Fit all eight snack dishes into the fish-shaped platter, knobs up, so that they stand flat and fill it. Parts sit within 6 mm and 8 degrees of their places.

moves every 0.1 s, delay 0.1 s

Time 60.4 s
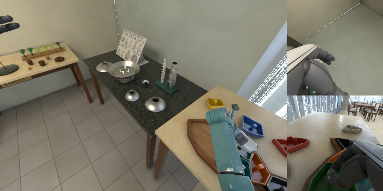C544 R614638314552581526545499411005t516532624i516559625m507545563e565608254 L420521328592483536535491407096t515512623i521394624m504394625e387592251

R500504500
R500502500
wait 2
Rt501507498i501493498
Rt500499500i500499500
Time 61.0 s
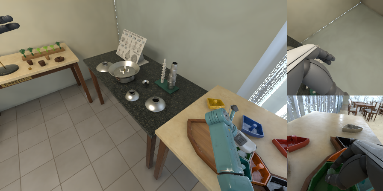C544 R614639314553581526545499411006t516531624i516559625m507545563e565608254 L420521328592483536535491407096t515512623i521394624m504394625e388592251

R500500500i500501500
R500499500t500499500i500502500
R500498500t500498500i500502500
R500495500t500497500i500503500
R500490500t500491500i500510500m500499504
R503485500t499493500i499510500e507499501
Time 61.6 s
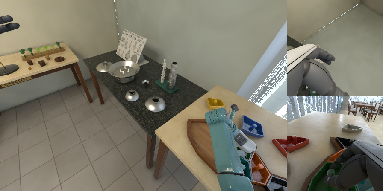C544 R613638314552581526545499411010t516529624i516562626m507545563e565608254 L420521328592483536535491407096t515512623i521394624m504394625e387592251

R514480499500497500500m500499509
R528477497500494500500
R543483494500492499500m500500506
R553492493501491499500
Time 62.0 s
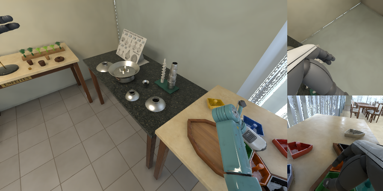C544 R619630313551581528549499413021t515522624i515572626m507543571e570608253 L420521327592483536535491407096t515512623i521394624m504394625e388592251

R557498493501490499500m500500502
R557500493501489499500e534499481
R557501493501489499500e534496481
R556502493502490499500e531495482
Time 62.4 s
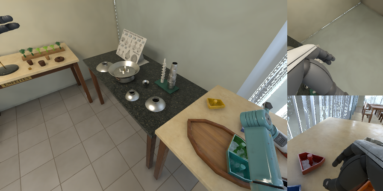C544 R642628311548580536561499421021t515521624i515572626m507543574e583608246 L420521327592483536535491407096t515512623i521394624m504394625e387592251

R552507494502490499500
R544512495501491499500
R529514496501494499500
R514514497
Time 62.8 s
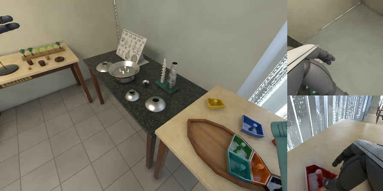C544 R662630309543579543571500429021t515521624i515572626m507543574e594605240 L420521328592483536535491407096t515512623i521394624m504394625e387592252

R504509499
R501504500500500500500
hold
hold
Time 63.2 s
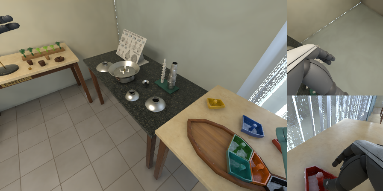C544 R667634308542579545573500432021t515521624i515572626m507543574e596605239 L420521327592483536535491407096t515512623i521394624m504394625e387592251

R503505505t500502500i500496500
R507510509500499500500t500505500i500494500
R510514512i500494500
R510515512t500504500i500494499
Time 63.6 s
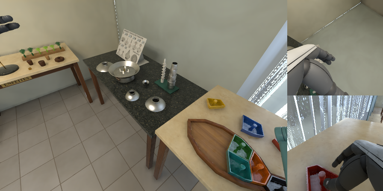C544 R669636310542579545574500432018t515523624i515569626m507543574e596604241 L420521327592483536535491407096t515512623i521394624m504394625e387592252

R508511509t500503501i500494500
R505507506t500503500i500494500
Rt500504500
Rt500505500i501494500
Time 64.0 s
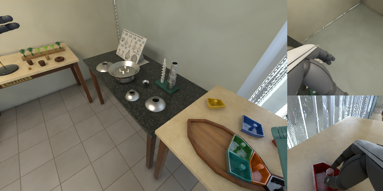C544 R672641314542579546574500433010t515528625i515562626m507543574e597602246 L420521327592483536535491407096t515512623i521394624m504394625e387592251

Rt500505500i500499500
Rt500501500i500498500
R500501500t500505498i501493497
Rt501510497i502487496m500500497
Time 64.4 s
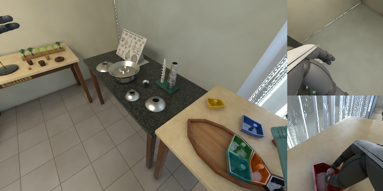C544 R672641314542579546574500433006t515530625i515561626m507543574e597601246 L420521327592483536535491407096t515512623i521394624m504394625e387592251

Rt501514495i503484494
Rm500500497
Rt501515496m500500497
Rm500500497
R500499500m500500497
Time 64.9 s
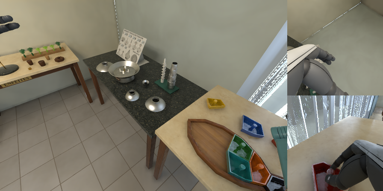C544 R672642314542579546574500433005t515531624i516558625m507544570e597601246 L420521327592483536535491407096t515512623i521394624m504394625e387592251

R500494500
R499486500m500500497
R497474499
R491464498500498500500e503502492
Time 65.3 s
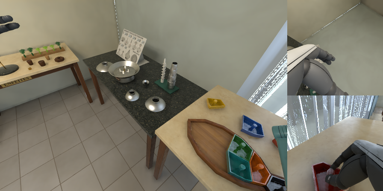C544 R672639314542579546574500433005t515531624i516558625m507544567e597601246 L420521327592483536535491407096t515512623i521394624m504394625e387592251

R478463497500495500500t503515495i502486495m500500497e499507485
R464469495500493500500e493512480
R454482493500491500500e487515477
R449492493500490500500m500501499e483516476
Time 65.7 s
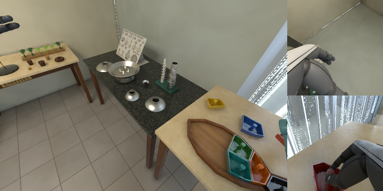C544 R663625313539579548578500437005t515531624i516558625m507544564e596604240 L420521327592483536535491407096t515512623i521394624m504394625e387592251

R447498493500490500500e481515477
R447500493500491500500e481514478
R447501493500491500500e481512479
R447501493500491500500e481510480
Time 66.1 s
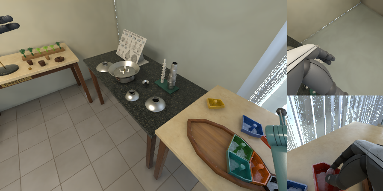C544 R644623310533578553585500447005t515531624i516558625m507545563e589611230 L420521328592483536535491407096t515512623i521394624m504394625e387592251

R447500493500490501500e481508481
R447500493500490501500e481507482
R447500493500491500500e481506484
R447500493500491500500e482505485
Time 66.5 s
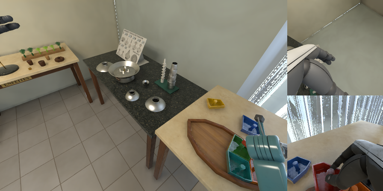C544 R622623307525579557591500460005t515531624i516558625m507545563e581614222 L420521328592483536535491407096t515512623i521394624m504394625e387592251

R447501493500490500500e482505485
R449503493500490500500e483504486
R455508494500491500500e485502485
R463513495500493501500e488501486
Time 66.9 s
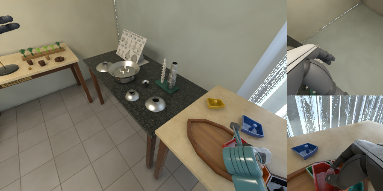C544 R596623304516578560597499474005t515531624i516558625m507545563e573616216 L420521328592483536535491407096t515512623i521394624m504394625e387592251

R477515497500495501500
R491514499
R498509500
hold
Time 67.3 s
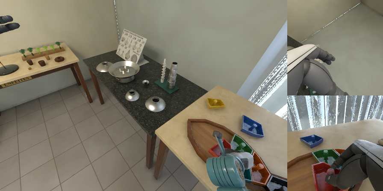C544 R586629302512578561598500482005t515531624i516558625m507545563e570617211 L420521328592483536535491407096t515512623i521394624m504394625e387592251

hold
hold
R501500499
R501502499500501502500e506499501
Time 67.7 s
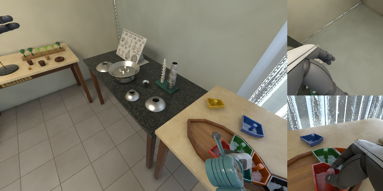C544 R586630303511579561598500482005t515531624i516558625m507545563e570617210 L420521328592483536535491407096t515512623i521394624m504394625e387592251

R501503499e509499501
R501504500500501501500e510499501
R500505500e507499500
R500505499e504499499
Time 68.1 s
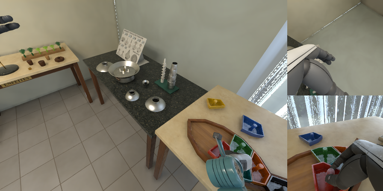C544 R586631302511579561598502481005t515531624i516558625m507545563e573616211 L420521328592483536535491407096t515512623i521394624m504394625e387592251

R500505499
R500505500t504514496
R500505500
R500505500
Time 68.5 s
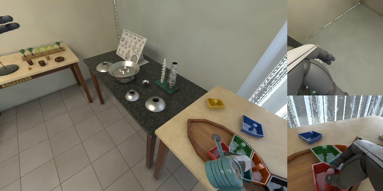C544 R586634302511579561598502480005t515531624i516558625m507545563e574616210 L420521328592483536535491407096t515512623i521394624m504394625e387592251

R500505500
R500505500
R500505500
R500505500
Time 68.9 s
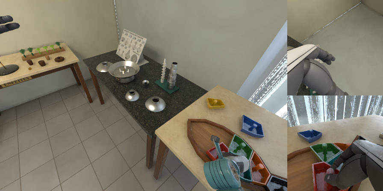C544 R586636302511579561598502480005t517531624i516558625m507545563e574616210 L420521328592483536535491407096t515512623i521394624m504394625e387592251

R500505500
R500505499t501515495
R500504499
hold
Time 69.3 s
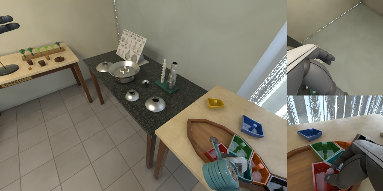C544 R586638302511579561598502480005t517531624i516558625m507545563e573616209 L420521328592483536535491407096t515512623i521394624m504394625e387592251

hold
hold
R500500500t501507498i501493498
Rt501500500i500500501
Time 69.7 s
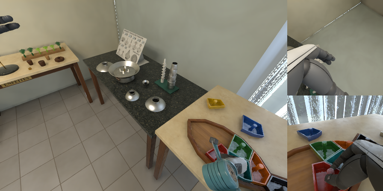C544 R586639302511579561598502480005t516531624i516558625m507545563e573616209 L420521328592483536535491407096t515512623i521394624m504394625e388592251

R500499500t500499500i500501500
R500498500t500499500i500502500
R500497500t500498500i500502499
R500495501t500498500i499503500
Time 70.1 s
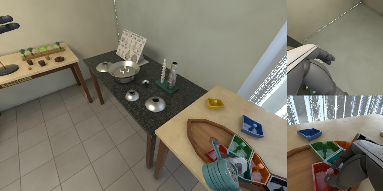C544 R586639302511579561598502480008t516529624i516560626m507545563e573616209 L420521328592483536535491407096t515512623i521394624m504394625e387592251

R500491500t500492500i499510500m500499504
R501487499500501500500i499510500
R505481494500504500500t499495500m499499508e501500503
R511479487500509500500m499499507e501500502
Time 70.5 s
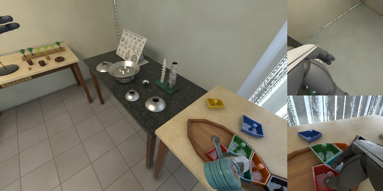C544 R586635302511579561598502480018t516523624i515568626m507544566e573616210 L420521328592483536535491407096t515512623i521394624m504394625e387592251

R519483478500513500500m499500506
R524490471500517500500i500501500m500500502
R527496467500518499500m500501502
R529499465500519499500
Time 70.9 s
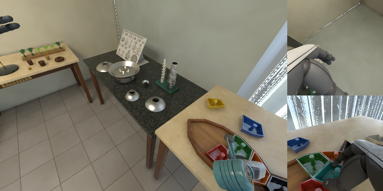C544 R594628293521579558593502463021t515521624i515572626m506543573e573616208 L420522328592483536535491407096t515512623i521394624m504394625e388592251

R530500465499519500500e501498487
R529500465499519500500e503498488
R529500466499519499500e502498489
R530500465499519499500e500498489
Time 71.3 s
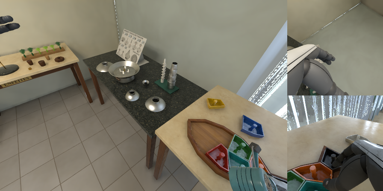C544 R606628278536579550580502439022t515521624i515573626m506544574e573615202 L420522328592483536535491407096t515512623i521394624m504394625e387592251

R530500466500518500500e500498491
R530501466500518500500e500498492
R530500466499519500500e501498494
R529500465499519500500e502498496
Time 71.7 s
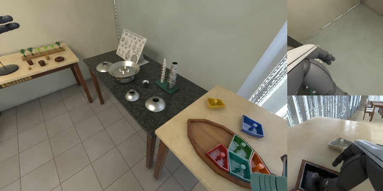C544 R618627265547579540563502423022t515521624i515573626m506544574e573614198 L420521327592483536535491407096t515512623i521394624m504394625e387592252

R529500466499519500500e501500498
R530501466499519499500e498501502
R530500466499519499500e498502505
R530500466500518500500e500502507
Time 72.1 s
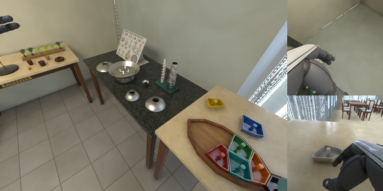C544 R633628248557579523536501407022t515521624i515573626m506544574e573614197 L420521328592483536535491407096t515512623i521394624m504394625e388592251

R530501467500518500500e503502509
R529504469499518500500
R525507473499517500500
R520511478499514500500
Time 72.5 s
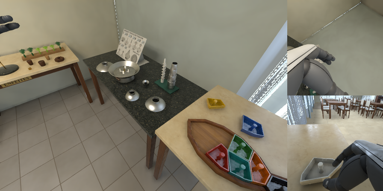C544 R645628233560580507511501401022t515521624i515573626m506544574e574614200 L420521327592483536535491407096t515512623i521394624m504394625e387592252

R513513485500509499500
R507512493500505499500
R502507498
R500503500
